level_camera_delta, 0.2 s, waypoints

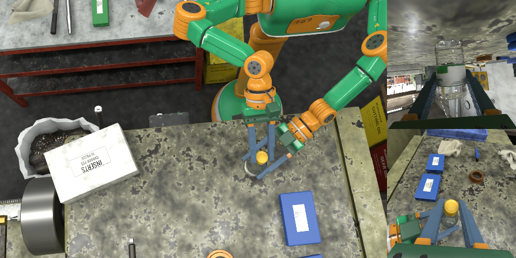R 171 887 188, 11 64 -76, -99 1 -13, 30. L 168 999 185, -74 38 -55, 59 -1 -80, 52. Camera 1063, 0 96 28, 100 -1 0

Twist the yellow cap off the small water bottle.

R499499499499464500492 L500500500500499500496
